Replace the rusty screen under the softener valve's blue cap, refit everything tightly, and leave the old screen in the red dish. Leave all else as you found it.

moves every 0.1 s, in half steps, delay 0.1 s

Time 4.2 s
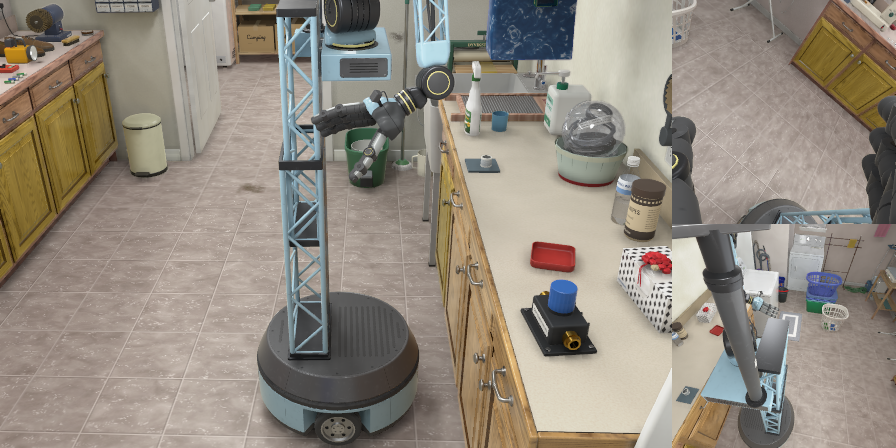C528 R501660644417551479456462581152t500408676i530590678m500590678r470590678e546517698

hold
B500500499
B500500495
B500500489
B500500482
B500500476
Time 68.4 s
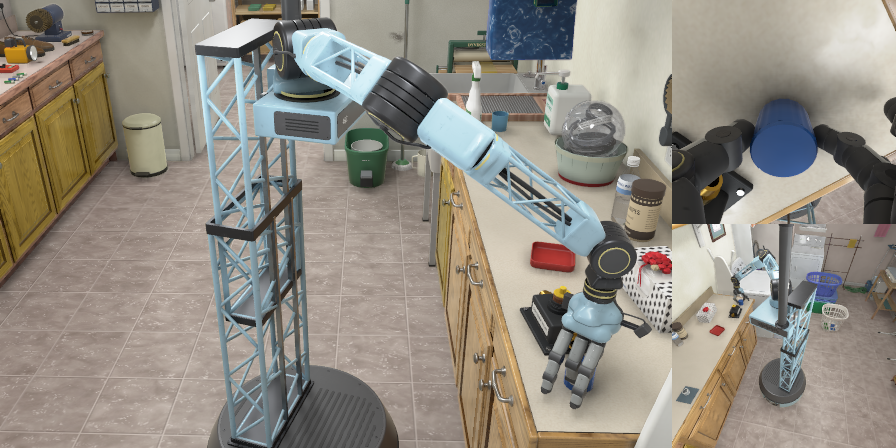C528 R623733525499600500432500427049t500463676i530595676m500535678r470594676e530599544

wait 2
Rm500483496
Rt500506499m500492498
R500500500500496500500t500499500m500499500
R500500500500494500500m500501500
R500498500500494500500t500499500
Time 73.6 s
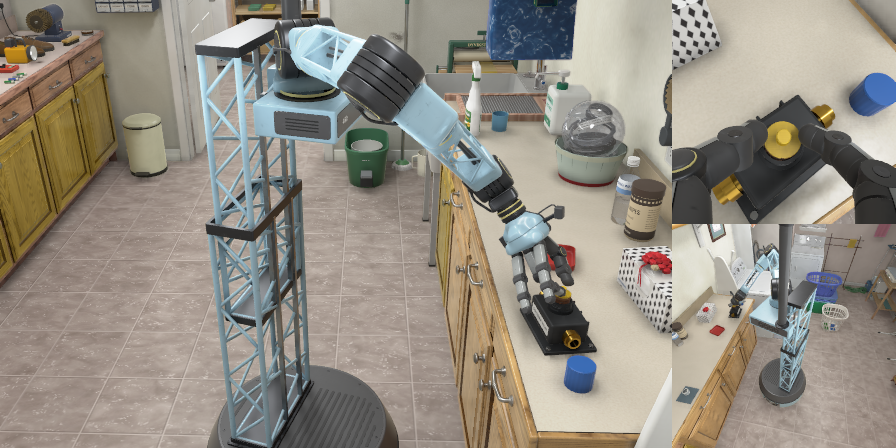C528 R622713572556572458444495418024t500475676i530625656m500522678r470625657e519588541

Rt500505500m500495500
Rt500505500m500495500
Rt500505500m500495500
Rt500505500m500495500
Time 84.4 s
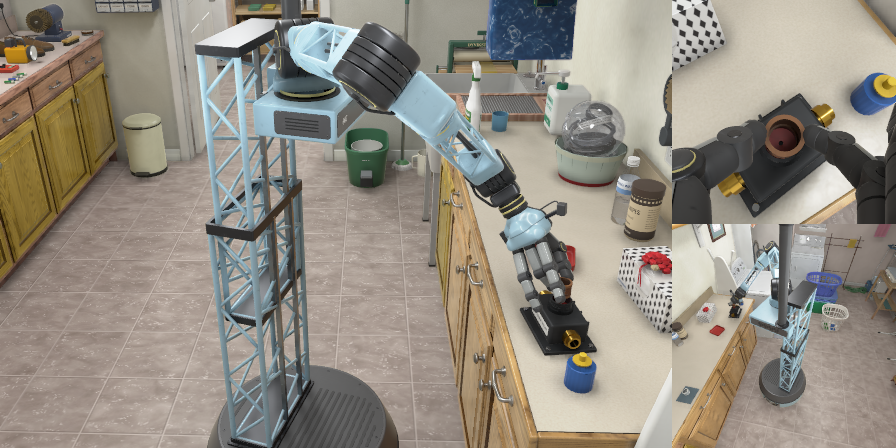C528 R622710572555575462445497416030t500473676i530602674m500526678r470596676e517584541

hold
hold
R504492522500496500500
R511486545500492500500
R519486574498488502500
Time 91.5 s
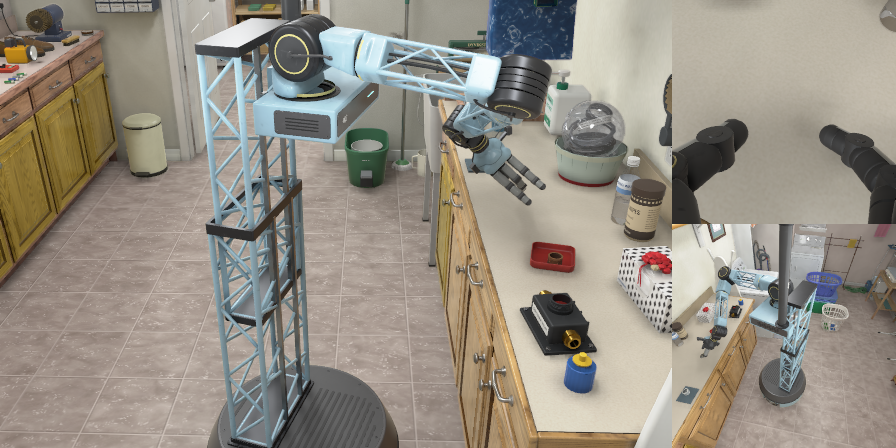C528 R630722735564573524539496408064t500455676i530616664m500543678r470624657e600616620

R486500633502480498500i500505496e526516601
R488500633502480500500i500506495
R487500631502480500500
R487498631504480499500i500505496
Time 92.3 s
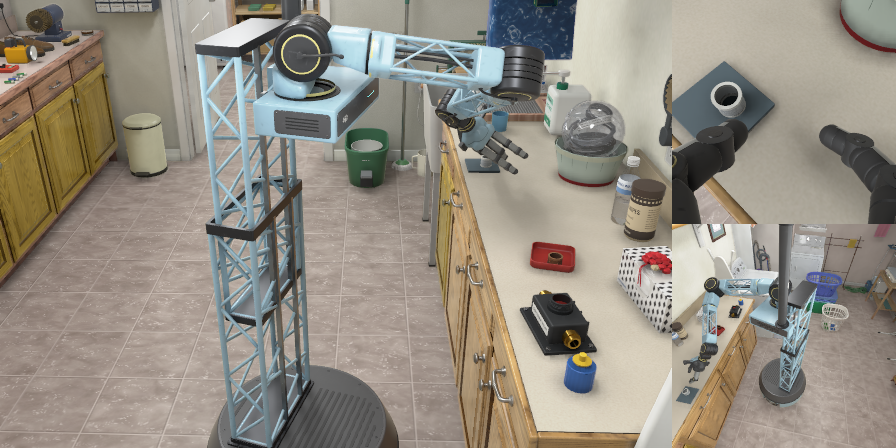C528 R625722787556572541562497422064t500455676i530623659m500543678r470624657e606619659

R491502577502486500500
R494506562502488500500
R496514542502492500500
R496522523
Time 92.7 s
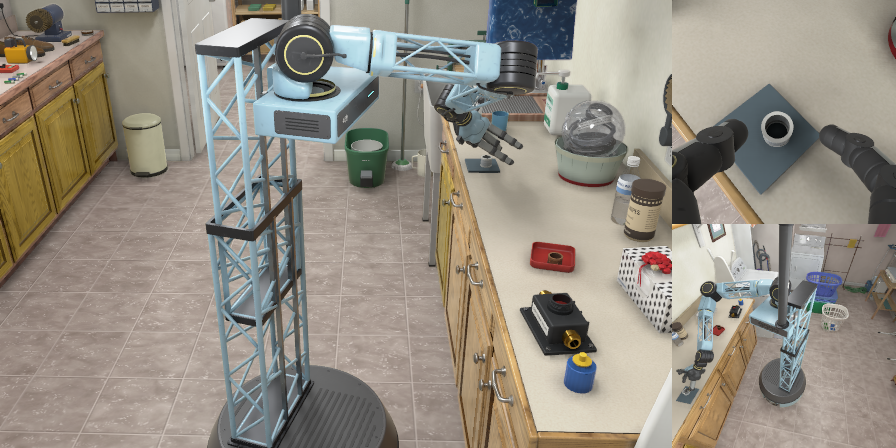C528 R624723802552571547569498427064t500455676i530624657m500543678r470624657e605620670

R500516508
hold
hold
hold
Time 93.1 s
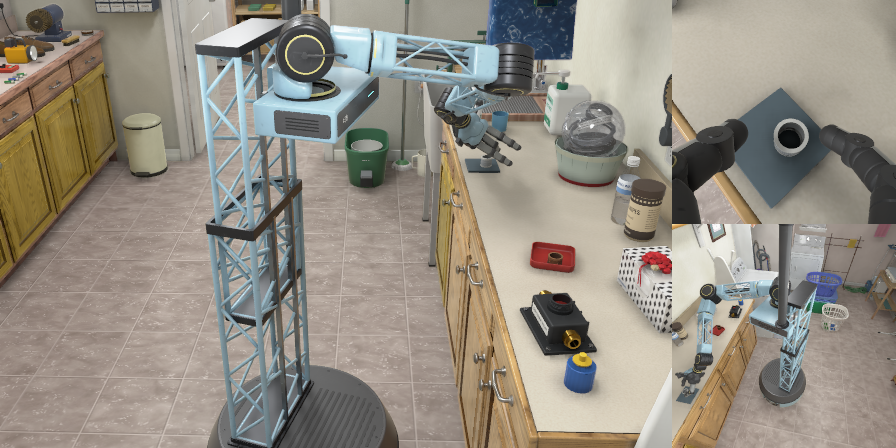C528 R623725804552571548569498428064t500455676i530624657m500543678r470624657e605622671

hold
R508510498t500502500m500498500
R514518497t500505500m500495500
R516526497500498500500
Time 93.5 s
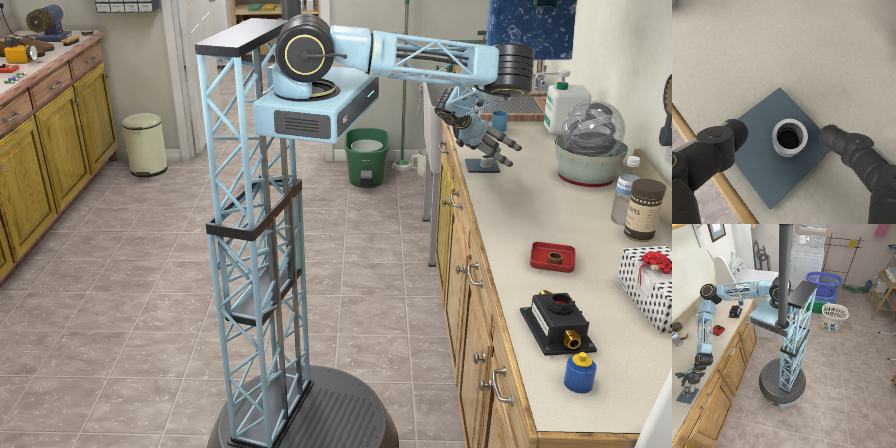C528 R625727804552571548569498428061t500457676i530624657m500541678r470624657e605623671

R509526496t500505500m500495500
R504524497t500505500m500495500
R502520500t500505500m500495500
Rt500505500m500495500
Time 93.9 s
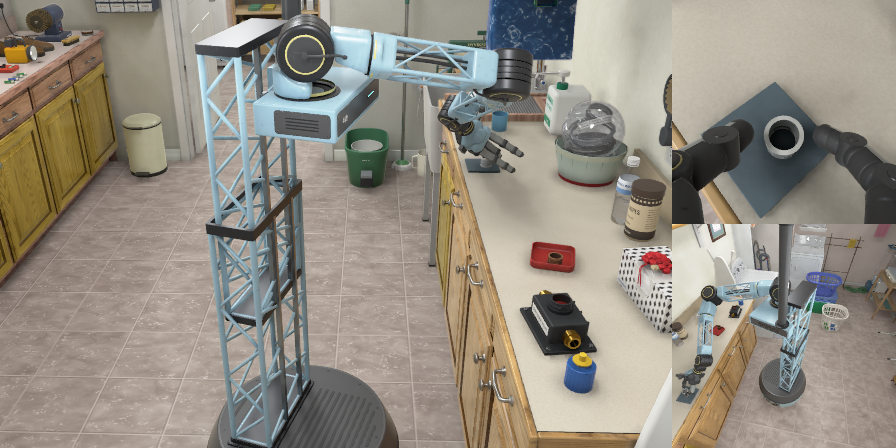C528 R626732804551571548570498429050t500462676i530624657m500535678r470624657e604626671

Rt500505500m500495500
Rt500505500m500495500
Rt500505500m500495500
Rt500505500m500495500
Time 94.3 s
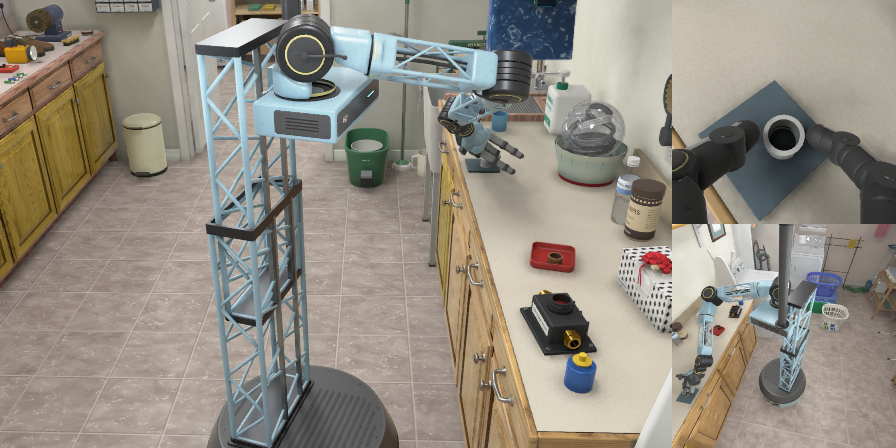C528 R626733804551571548570498429039t500468676i530624657m500529678r470624657e604626671

Rt500505500m500495500
Rt500505500m500495500
Rt500503499m500494498
Rt500510497i500494505m500483494r500497503
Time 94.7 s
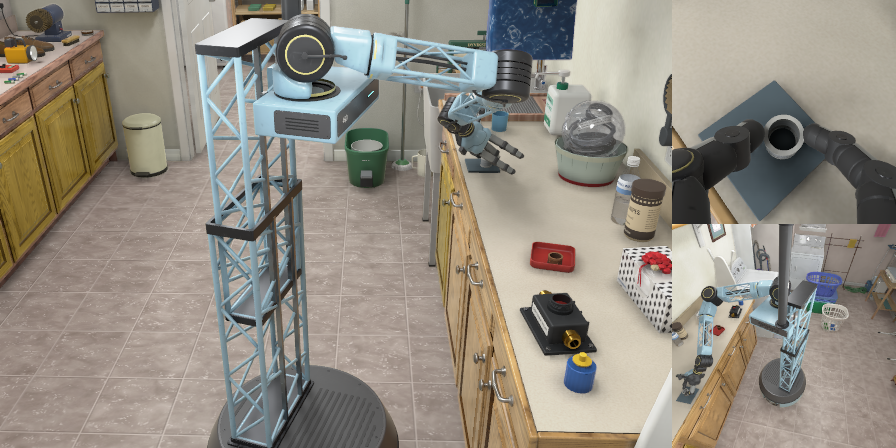C528 R626733804551571548570498429033t500471676i530624657m500527679r470624657e604626671

Rt500516494i500493506m500473489r500493506
R500496500t500518493i500492506m500471488r500491508
R500488500t500519493i500492506r500492506e501498494
R500468498i500492506r500491506
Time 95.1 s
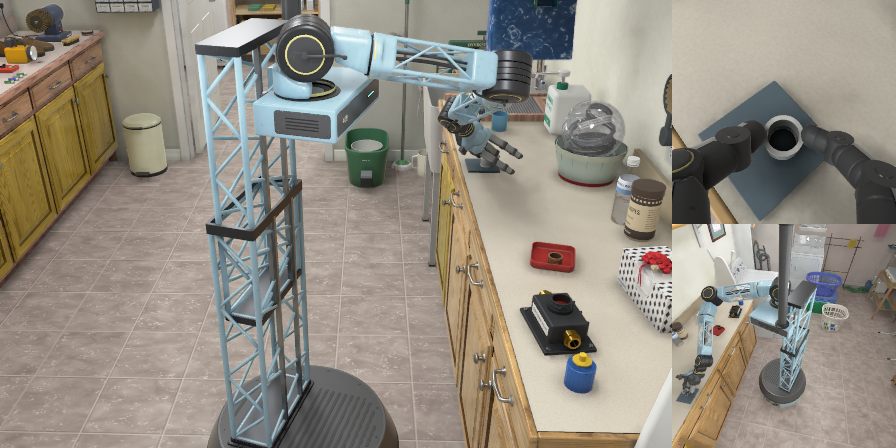C528 R626732804551571548570498429030t500472675i530616664m500525678r470615665e604626671

R500452498i500492505r500494504
R500460500i500492505r500498501
Ri500492505
Ri500492505
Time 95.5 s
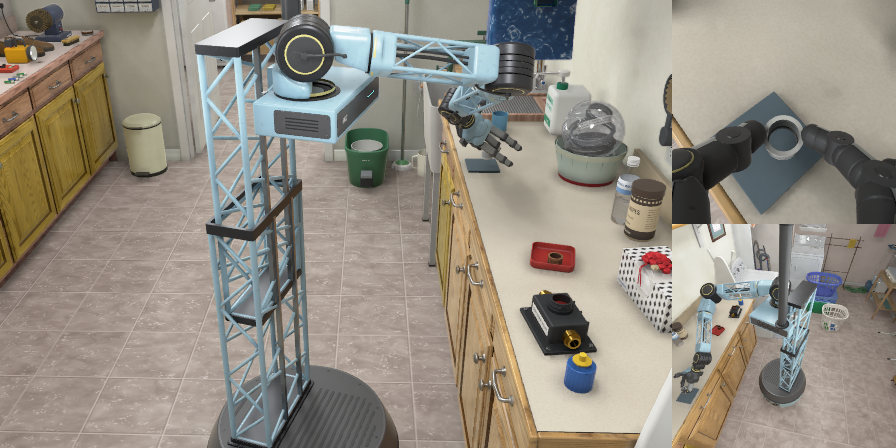C528 R626725804551571548570498429030t500472675i530606670m500525678r470603673e605621670

Ri500492505
Ri500493504r500505497
R498486492500502500500
R500464480500504500500
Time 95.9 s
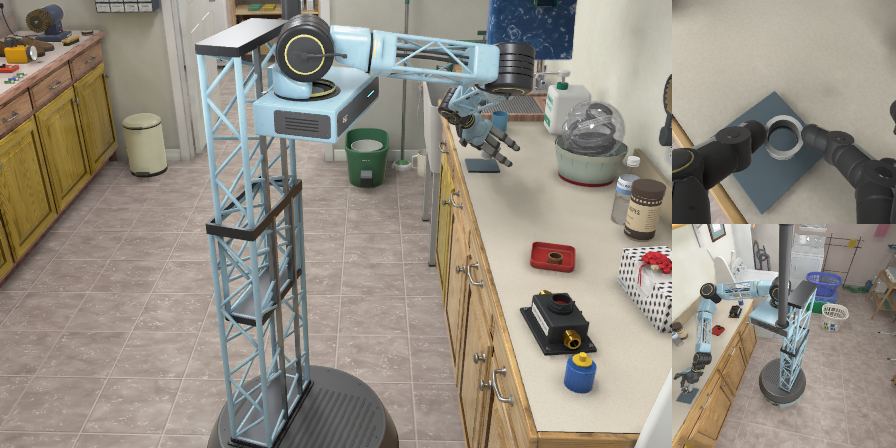C528 R626725803551571548570498428030t500472675i530598676m500525678r470605672e605621669

R500440461500506500500
R499426445500508500500e508448447
R498430427500512500500e505456434
R498446407500516500500e501466424
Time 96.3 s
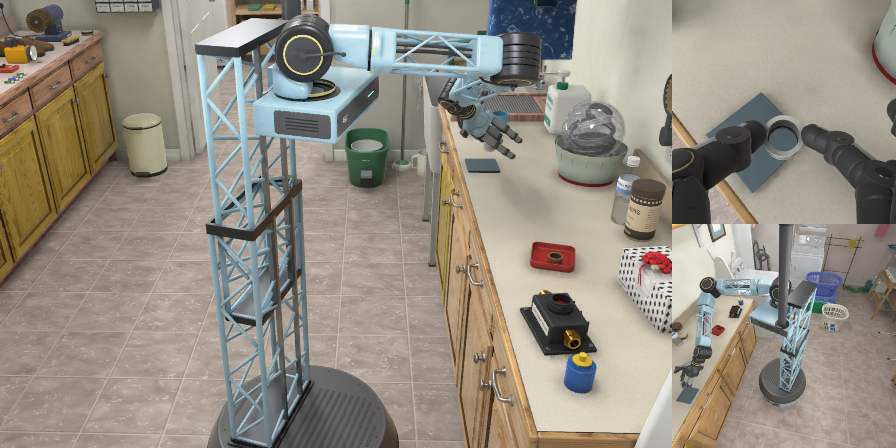C528 R626712793554571545566498425030t500472675i530597676m500525678r470608671e607612660

R497468391498518500500e498474419
R497486382498520500500e495490411
R497496380500520500500
R498500380500522500500
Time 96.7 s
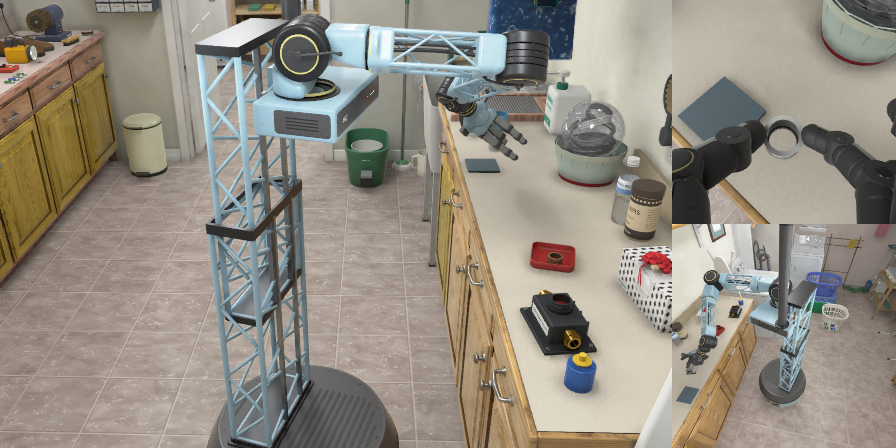C528 R625708771559571538555498417030t500472675i530597676m500525678r470608671e606609642

R496502378500522500500
R497500380498522500500e481500416
R497502380498520500500e477502415
R499500382498520500500e474498411
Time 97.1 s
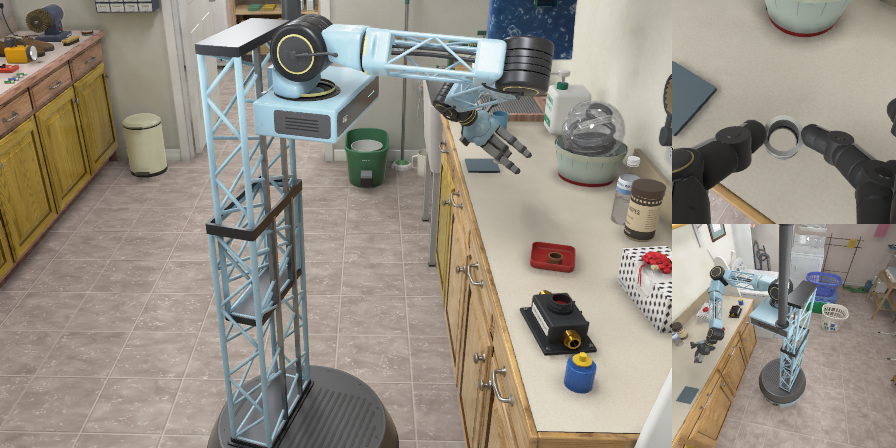C528 R625708746564571529543498410030t500472675i530597676m500525678r470608671e602609625

R499500380500520498500
R499500380500522498500
R497502382500522500500
R497500382498522500500e460496414
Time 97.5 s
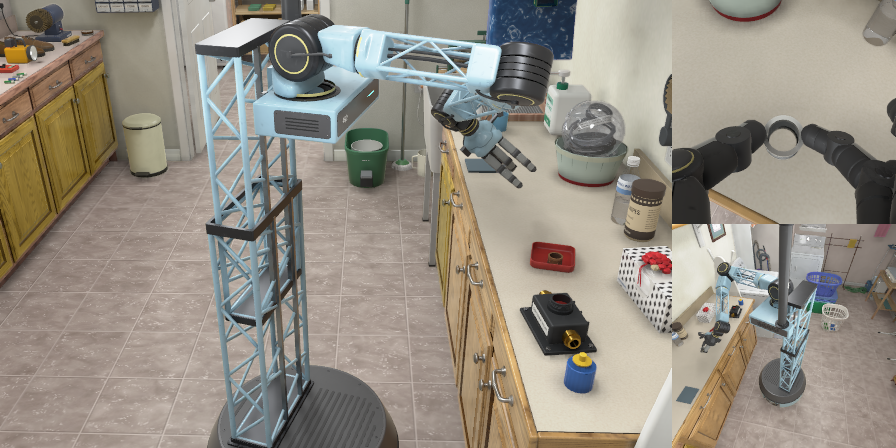C528 R624708722568571519530498405030t500472675i530597676m500525678r470608671e595607607

R497500382498520500500
R497500382500520500500
R499500382500520500500
R497500382500520500500e446484423
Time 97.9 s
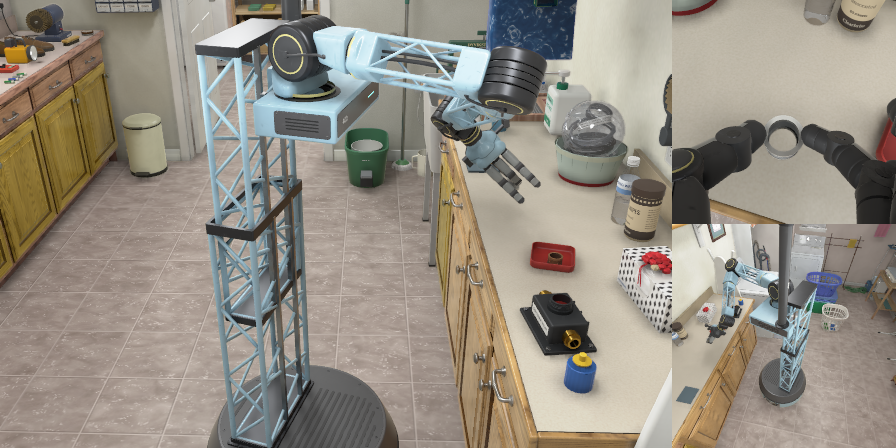C528 R624708698570571510516498401030t500472675i530597676m500525678r470608671e585605589

R499500382498522500500e444488422
R497500382498522500500
R499500382500520500500
R499500382500520500500
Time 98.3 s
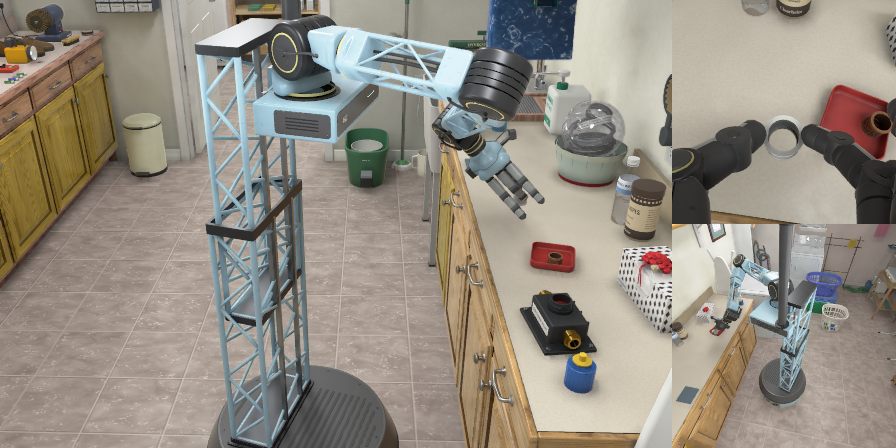C528 R623708674571571500502498400030t500472675i530597676m500525678r470608671e573601574

R499498382500520500500e430476434
R497500382498522500500e431480438
R497500382498522500500e429480443
R499500382500520500500e426476447
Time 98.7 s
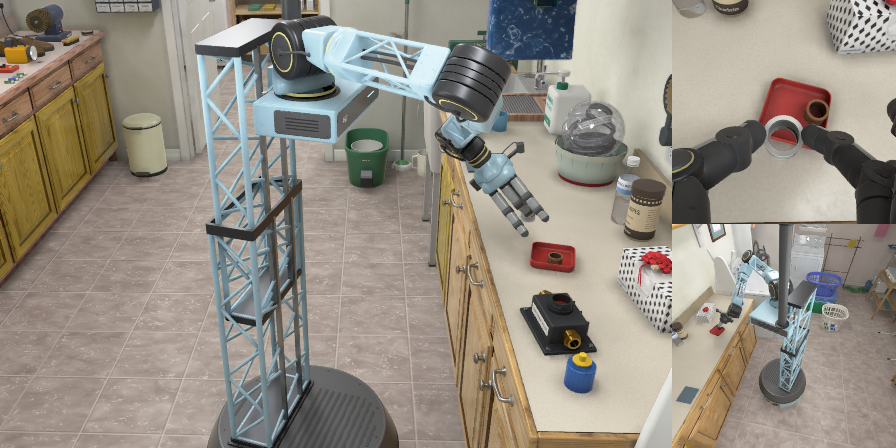C528 R623708650570571490488497401030t500472675i530597676m500525678r470608671e558597561

R499500384500520500500e427474449
R499500382500520500500e428476457
R499500382498520500500e429476459
R499500382498520500500e429476463
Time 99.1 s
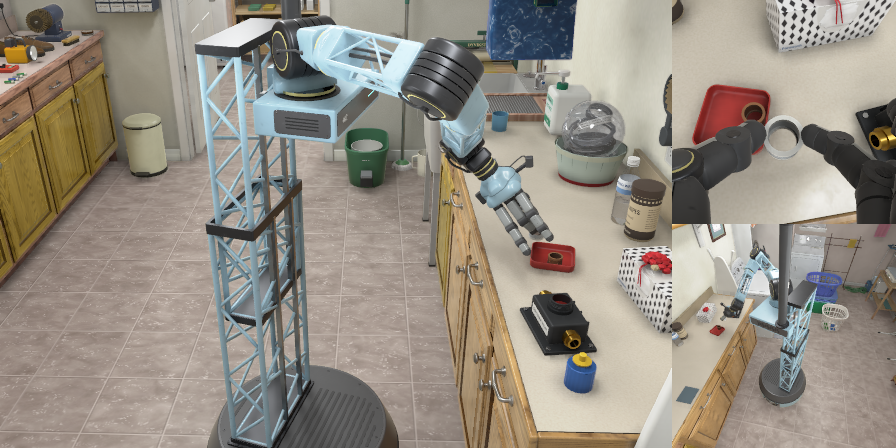C528 R622708626568571480475498403030t500472675i530597676m500525678r470608671e543591551

R497500382500522500500e435476470
R499498382500522500500e438474474
R499500384500520500500
R499500384498520500500
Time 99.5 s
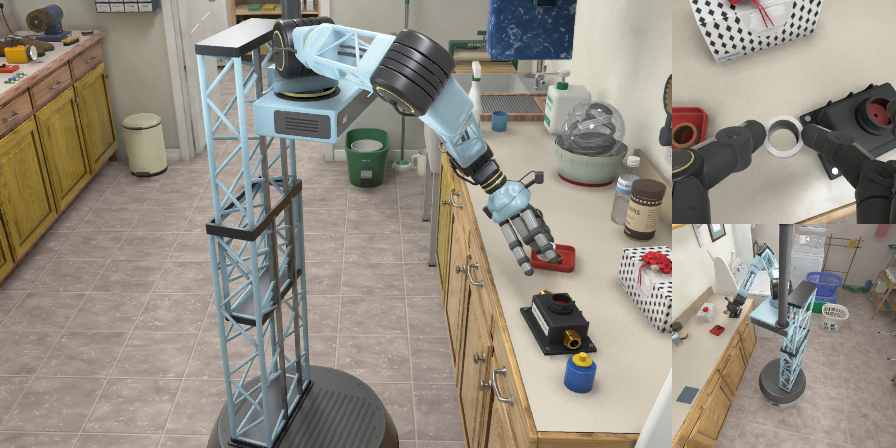C528 R622708602564571471461498408030t500472675i530597676m500525678r470608671e530587545

R499500390498518498500
R499500400500518500500e454486485
R499500413500516500500
R499502425500516500500
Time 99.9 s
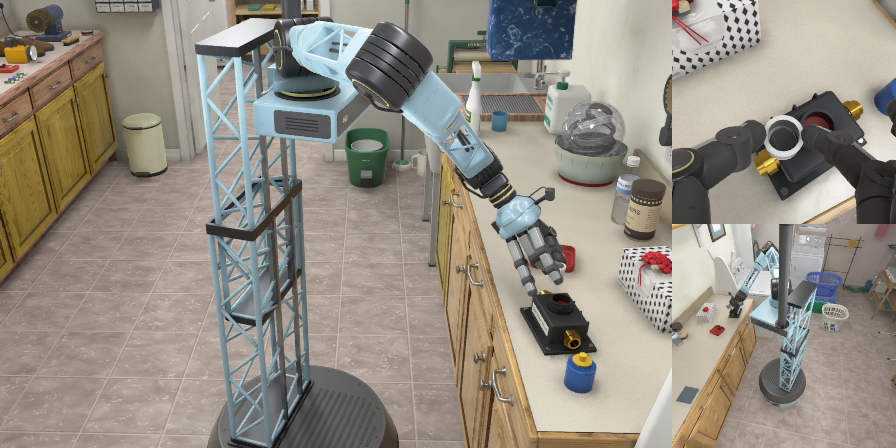C528 R621708581560571463450498413030t500472675i530597676m500525678r470608671e521583542

R501508443500512500500
R501516463500508500500
R500516480
hold
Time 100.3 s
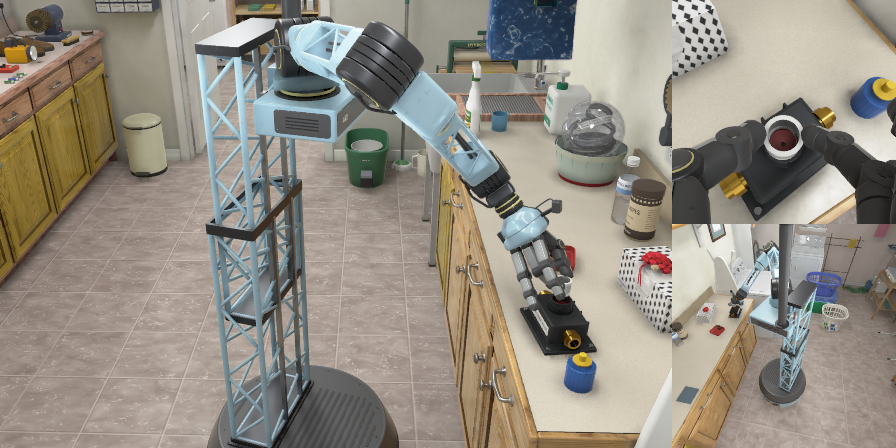C528 R621710572558571460445498417030t500472675i530597676m500525678r470608671e519584541

hold
hold
R500502502
R502504502
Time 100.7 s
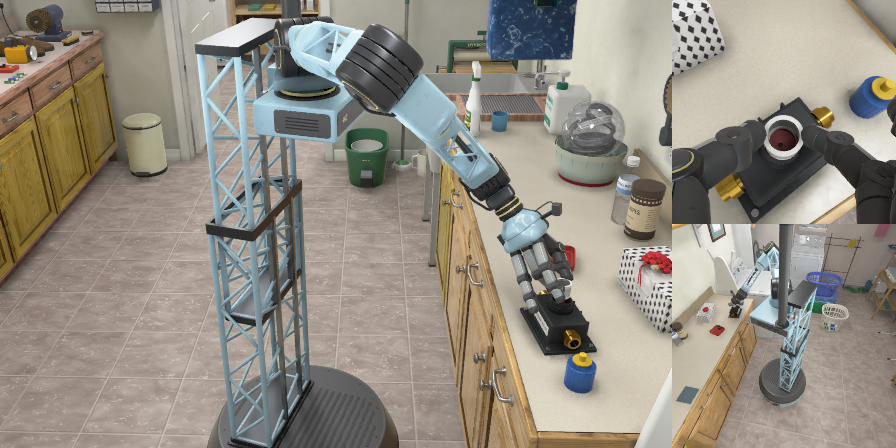C528 R621711572558571460445498417030t500472675i530597676m500525678r470608671e519584541

R502506502
R502508500
R500510500
R500512500
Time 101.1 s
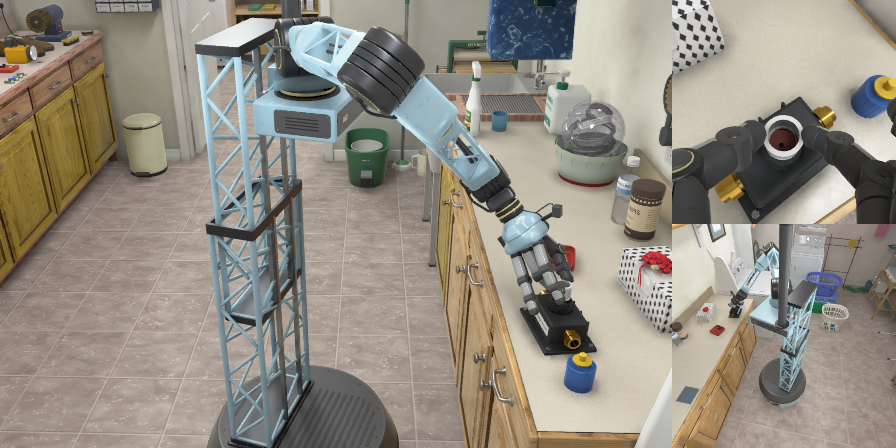C528 R622712572558571460445498417030t500472675i530597676m500525678r470608671e519586541

R500512500
R500510500
R500510502
R500510502
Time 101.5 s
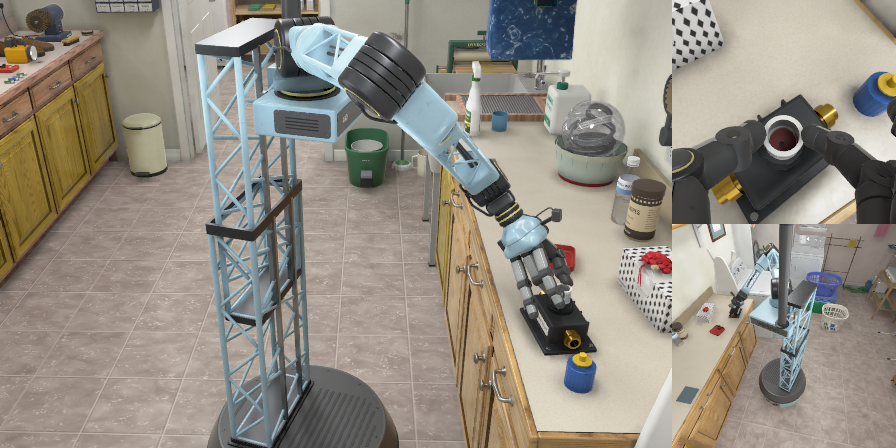C528 R622715572558571460445498417030t500472675i530597676m500525678r470608671e520588541

R500510500
R500510500
R500512500
R500512500
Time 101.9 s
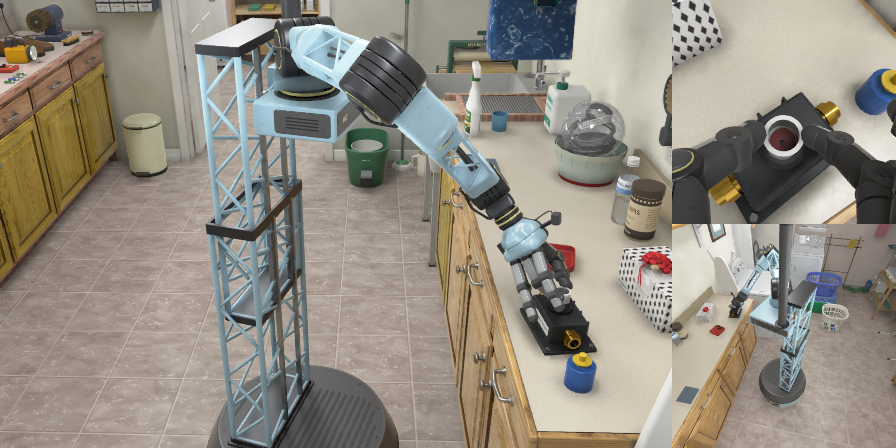C528 R622717572558571460445498417030t500472675i530597676m500525678r470608671e520590541

R500512500
R500510500e498516498
R500510500
R500514500
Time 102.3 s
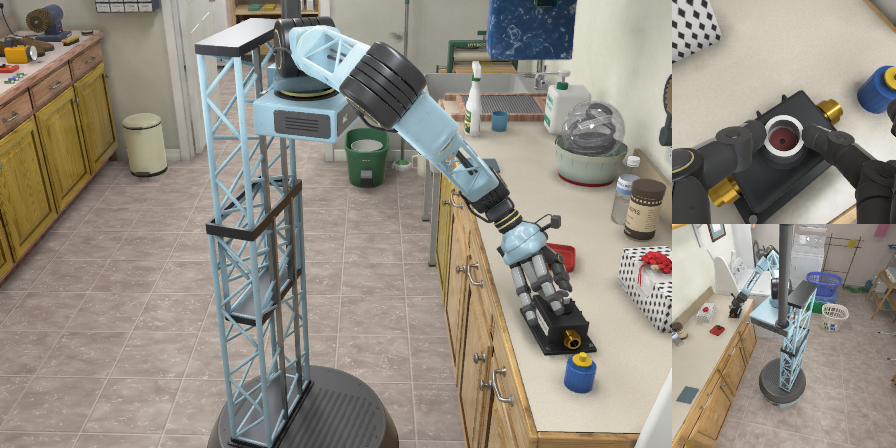C528 R622718572558571459445498417030t500472675i530597676m500526678r470608671e520592541

R500516500
R500500500
hold
hold
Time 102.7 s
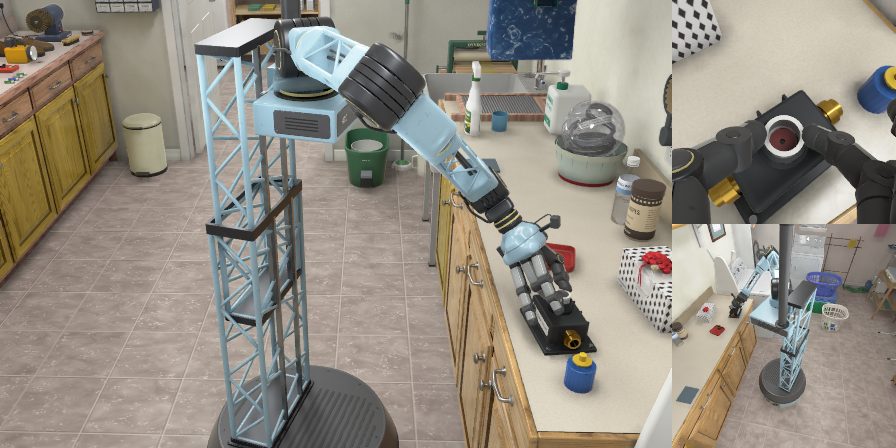C528 R622718572558571460445498417030t500473675i530597676m500526678r470608671e520592541

hold
hold
hold
R500500500
hold
hold
hold
R500500500
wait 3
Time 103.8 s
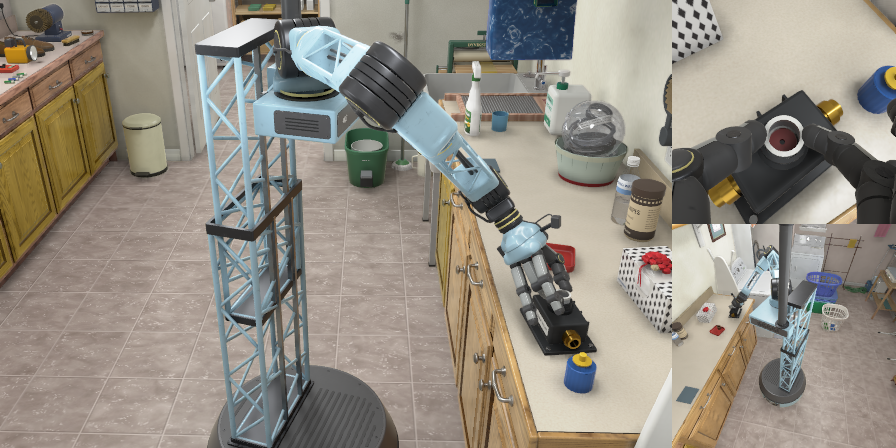C528 R622718572558571460445498417030t500472675i530597676m500526678r470608671e520592541

Rt500517494m500472489
R500502500500502500500t500508498m500486496
R500502502500504500500t500499500m500499500
R500502502500506500500m500501500
R500502502500506500500
R500500500500506500500t500499500m500500499
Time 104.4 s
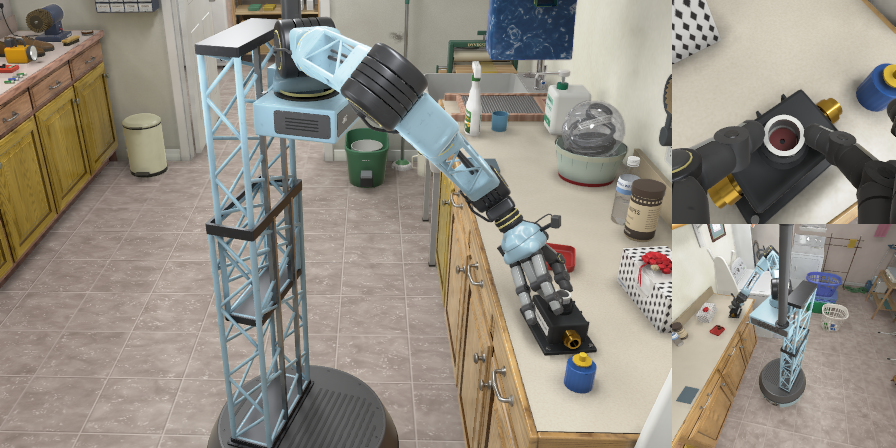C528 R622718572557571458442498418034t500471675i530597676m500528678r470608671e521592541

R500498500500506500500m500501500
R500490500t500494500i500503498m500505500r500502499
R500480500t500492500i500515491m500507500r500508494
R500466490i500517490r500507495
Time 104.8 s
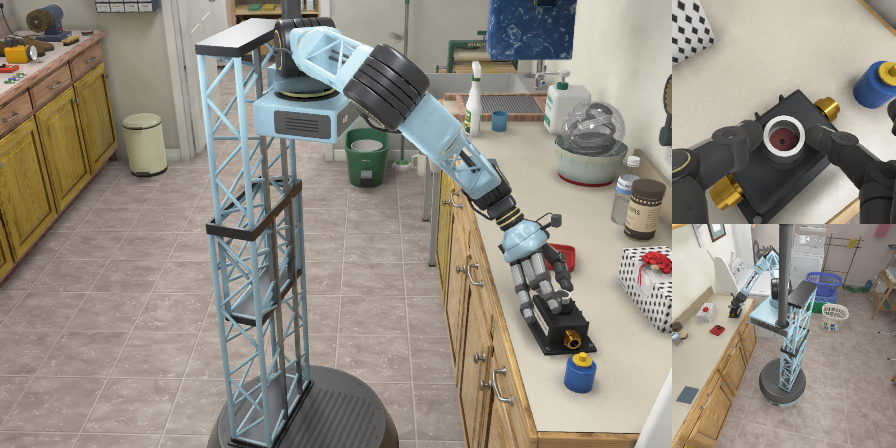C528 R622716572556571456440498420042t500466675i530601673m500532678r470609670e521591541

R499462474500502500500t500497500i500516490m500503500r500513490
R499472445500506502500i500514489
R498486421498508502500i500511491r500505496e473472495
R498496400498510502500r500505495e466482493
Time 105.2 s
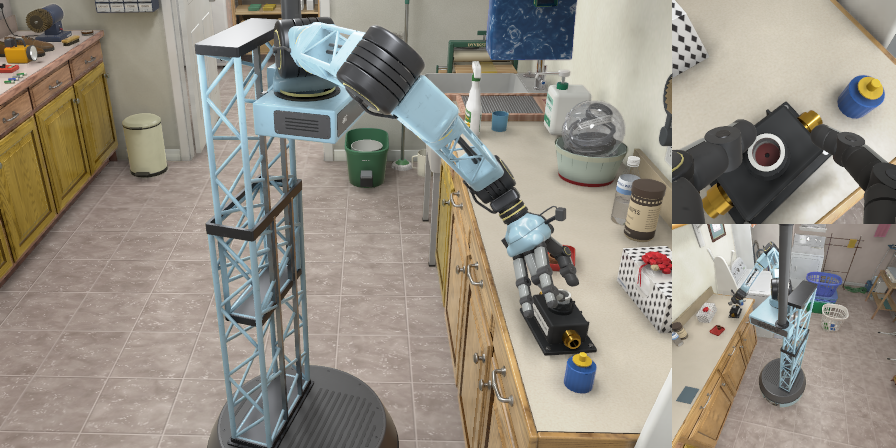C528 R622711562554571454437497422048t500463675i530620660m500535678r470620661e518584541

R497498394500510502500r500504496e464486493
R497498394500510502500
R497498403500510500500i500501499
R497502415498510500500
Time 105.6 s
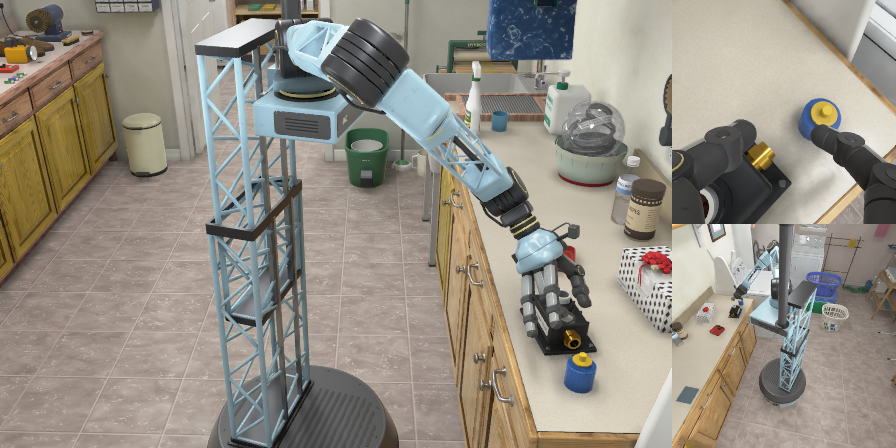C528 R621710542550572451432496426048t500463675i530624658m500535678r470624657e512581540

R497506425498508502500
R498514439498506502500
R499522455500504500500
R499530474500504500500r500501500e499530494
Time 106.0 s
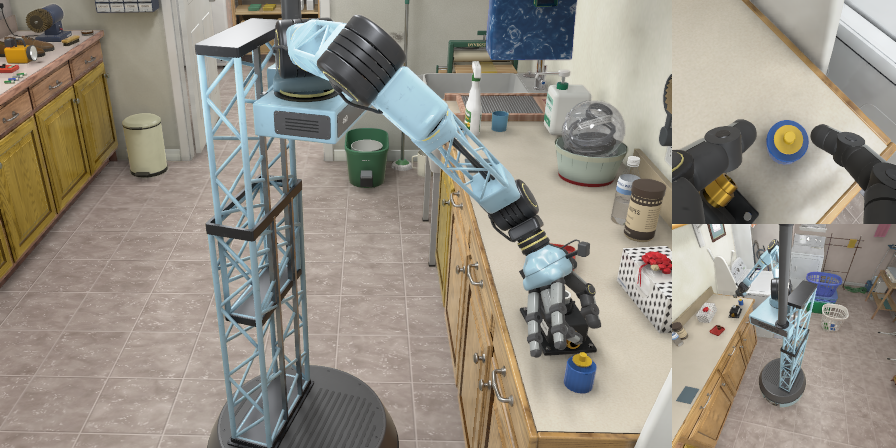C528 R621713529547572448429496430048t500463675i530624657m500535678r470624657e511582540

R500530488e503532495
R500520500e504522497
Re502508500
hold
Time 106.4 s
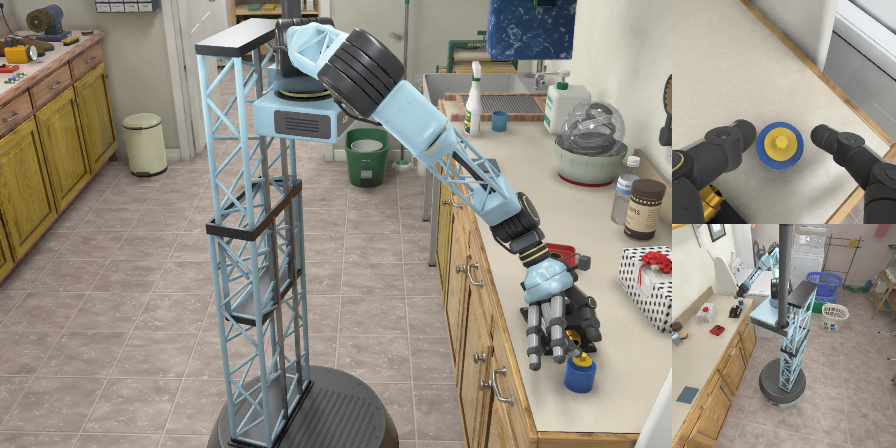C528 R621717527546572448428495430048t500463675i530624657m500535678r470625657e511586539

hold
hold
R500506502t500502500m500497500
R500512502t500504500m500496500
R500516500m500496500
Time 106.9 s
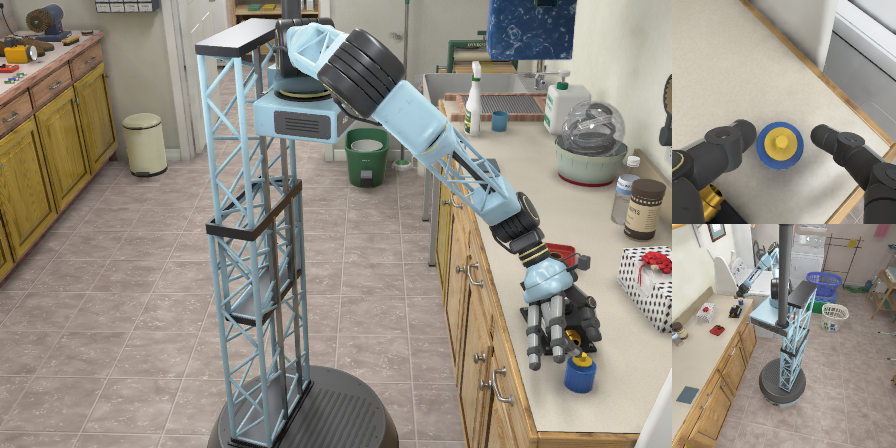C528 R621718527546572448428495430047t500464675i530624657m500533678r470625657e511587539

R500514500t500504500m500496500
R498514500t500504501m500496501
R498514502m500496501
R500514500t500504500m500495500
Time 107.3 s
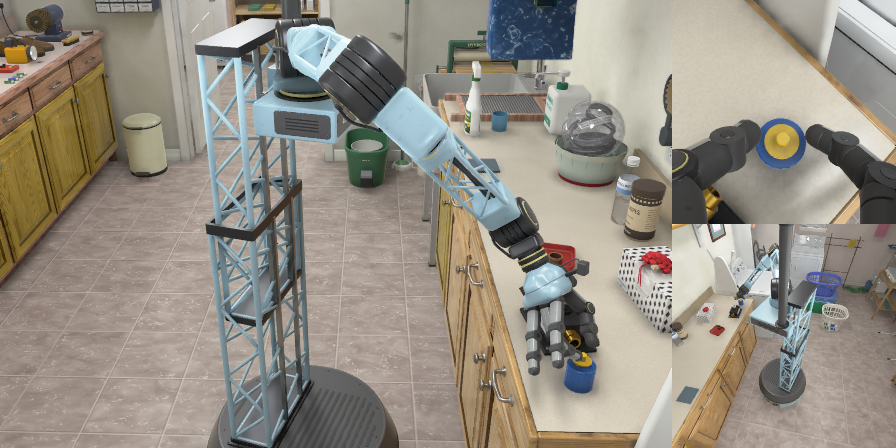C528 R620721527546572448428495430037t500468676i530624657m500529678r470625657e512589539

R500514502t500505500m500494499
Rt500505500m500494500
Rt500505500m500495500
Rt500505500m500495500
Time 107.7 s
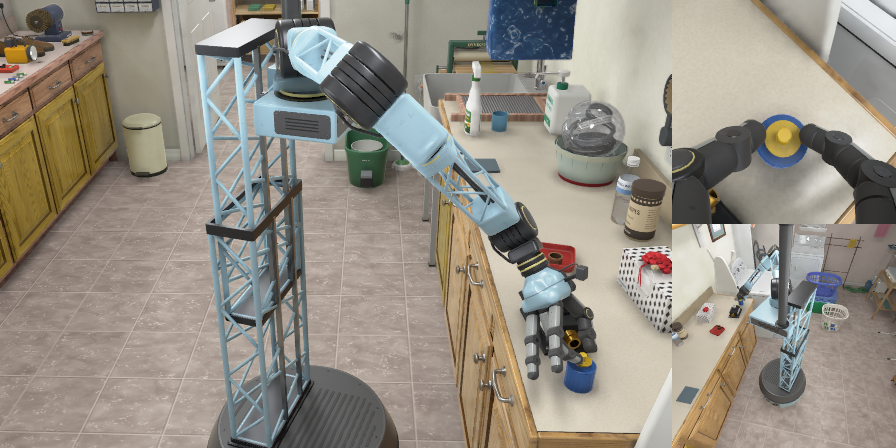C528 R621723527546572448428495430026t500473676i530624657m500522678r470625657e512591538

Rt500505500m500494500
Rt500505500m500495500
Rt500505500m500495500
Rt500505500m500494500
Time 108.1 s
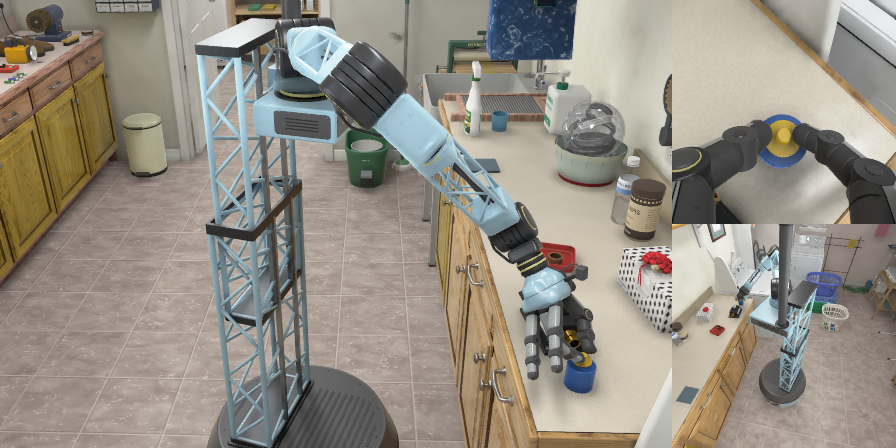C528 R621723527546572448428495430015t500479676i530624657m500516678r470625657e512591538

Rt500505500m500495500
Rt500501499m500496498
Rt500505497i500496504m500490495r500496504
Rt500509496i500493506m500484492r500493506
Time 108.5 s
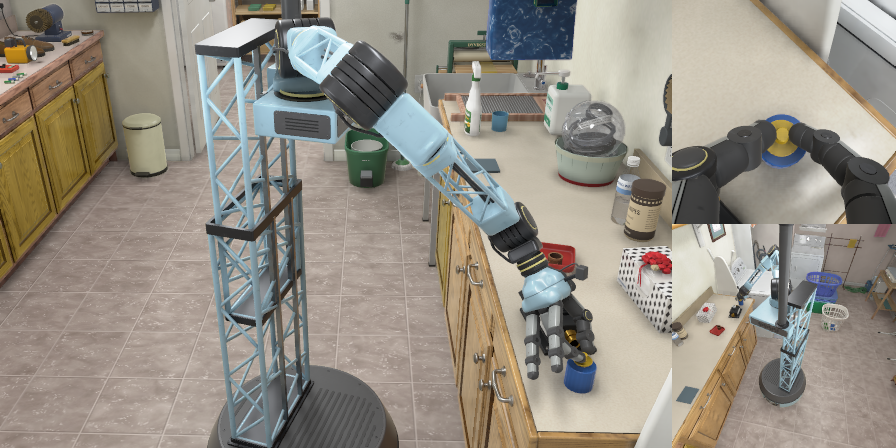C528 R620723527546572448428495430010t500481676i530624657m500514678r470625657e512591539

Rt500511496i500493506m500483493r500493506
R500496500t500511496i500492506m500484493r500492506
R500488500i500492506r500492506
R500476500i500492506r500492506
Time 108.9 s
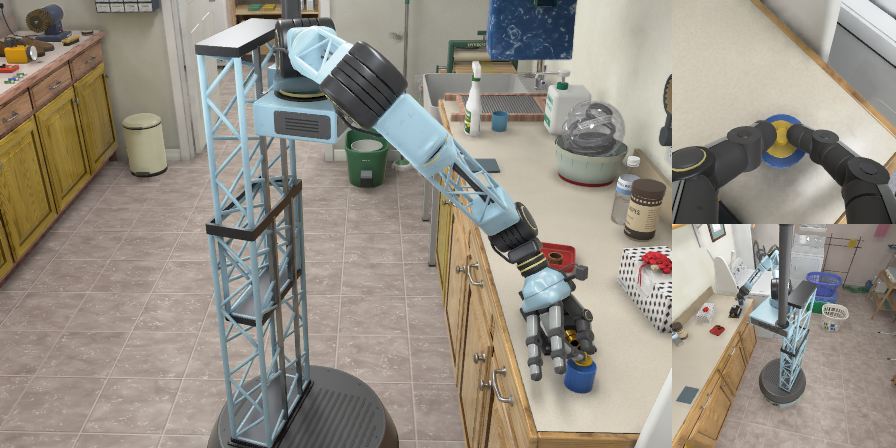C528 R621723527546572448428495430008t500481675i530616664m500513678r470616664e512590539

R500470500i500492505r500492505
R500478500i500492505r500492505
Ri500493504r500493504
Ri500492504r500492504
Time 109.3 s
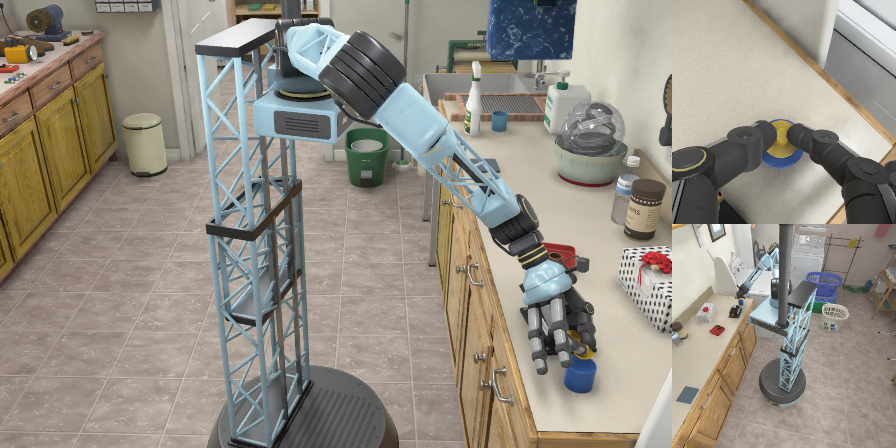C528 R620718527546572448428495430008t500481675i530606671m500513678r470606671e511586539

hold
Ri500494503r500494503
R500486502i500494503r500494503e494494499
R500462502500498500500
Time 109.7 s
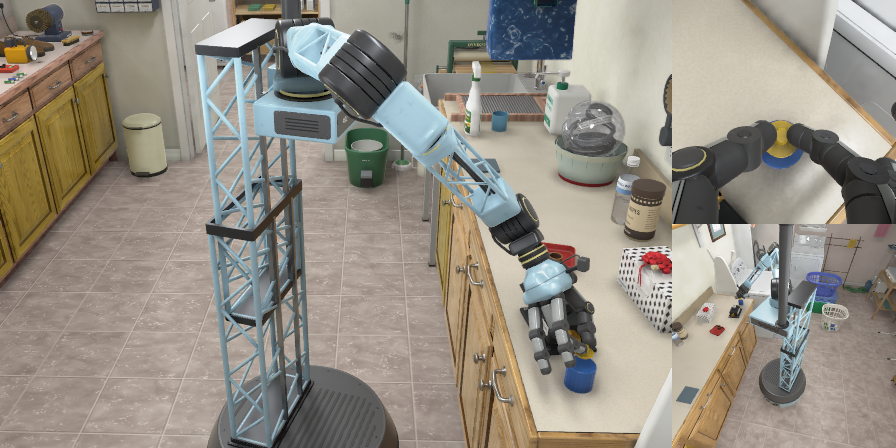C528 R621718527546572448428495430008t500481675i530598675m500513678r470598675e511586539

R497442517500496500500
R494438544500492500500
R495452576500490500500
R497472598500488500500e505482505
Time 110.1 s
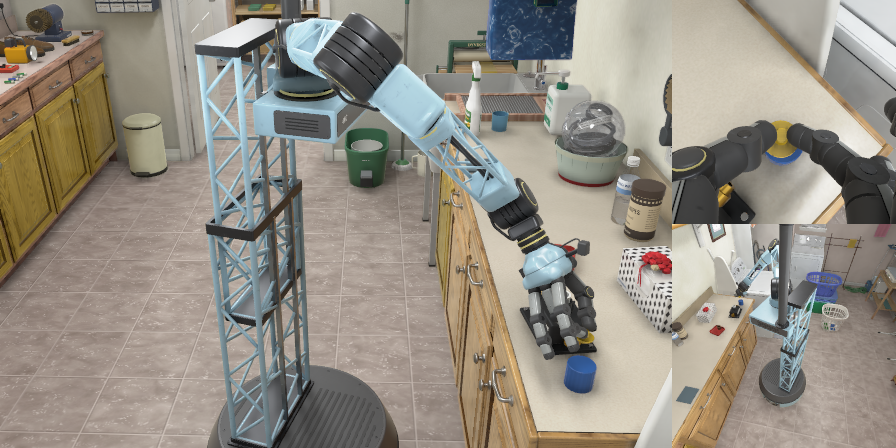C528 R620707533548572450431496428008t500481675i530595677m500513678r470595676e509576540

R496490611500488500500e515502503
R494500611500488500500e523510504
R494500605500488500500e523510504
R495500597500488500500
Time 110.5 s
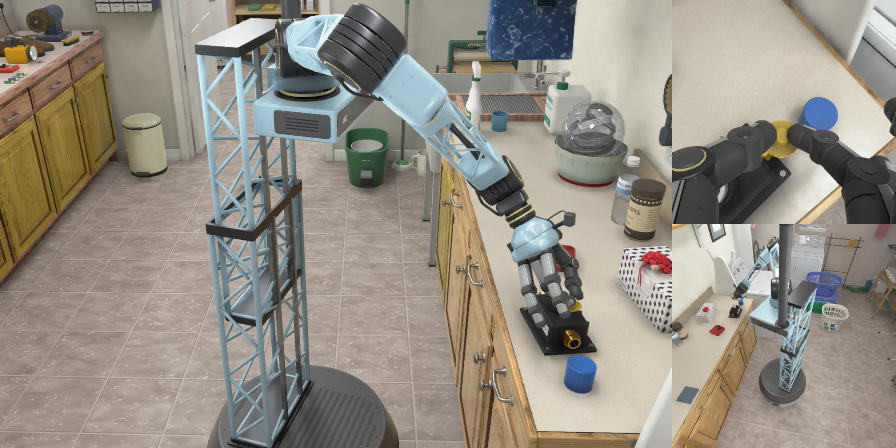C528 R619705555552572453437495422008t500481675i530595677m500513678r470595676e513577541

R494502585500490500500
R496504572502490500500
R496510554
R499516535500496500500
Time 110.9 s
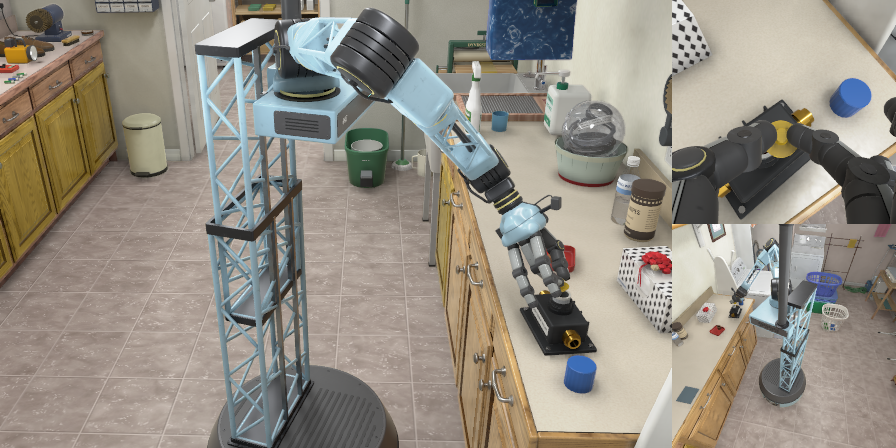C528 R618706571555572458443496418008t500481675i530595677m500513678r470595676e518579542

R500516518
R499510506500498500500
hold
hold
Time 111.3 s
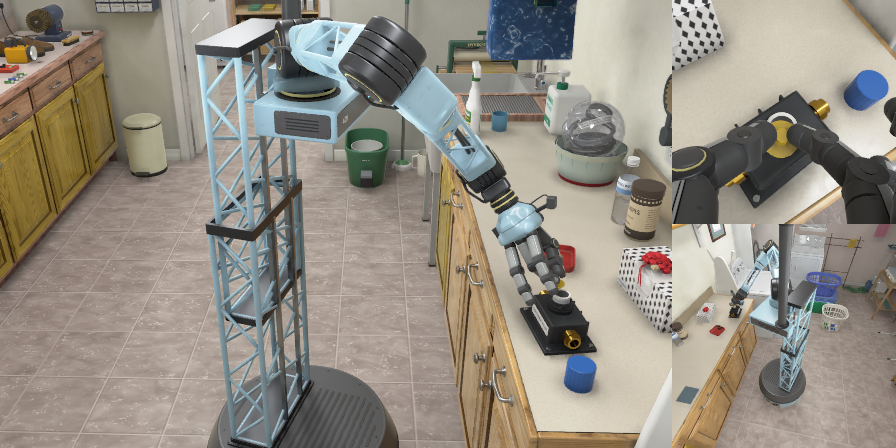C528 R618708574556571458444496417008t500481675i530595677m500513678r470595676e519581542

hold
R502500500
R504500497
R507502495
